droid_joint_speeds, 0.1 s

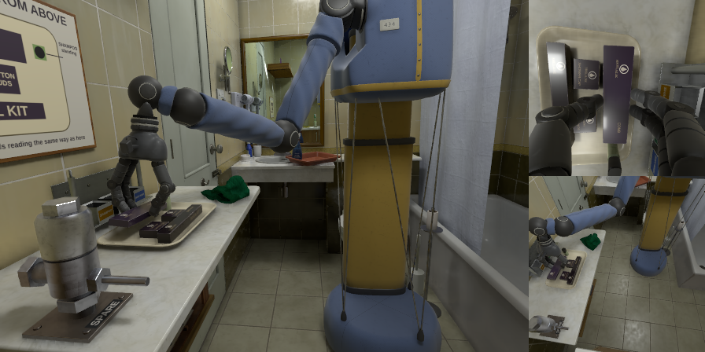R joints 23 21 26 80 26 -102 35, 744 -770 52, 12 -11 -99, -5 -99 11, 42, tips 0 -33 176, 15 31 178, -15 32 178. Torso joints 941. Base. Camera 1367 -398 254, -97 -12 -21, -11 99 -4

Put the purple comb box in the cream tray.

[0.07, 0.07, -0.10, -0.21, -0.02, -0.10, 0.05, 0.82, 0.000, 0.000, 0.000, 0.000, 0.000, 0.000, 0.000, 0.000, 0.000, 0.000, 0.000, 0.000, 0.00]
